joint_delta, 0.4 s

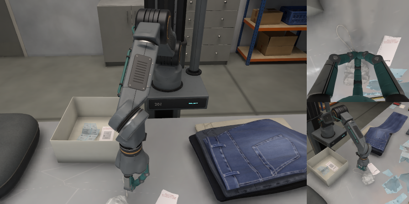R joints 15 50 73 -18 67 -73, 649 -156 57, 0 0 -100, 77 64 0, 0, tips 0 -10 145, 5 2 145, -8 4 145. Torso joints 439. Camera 1075 -115 664, -81 4 -58, 4 100 0

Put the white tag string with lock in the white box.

R500499497498506498499t500510495i486493491m514492491
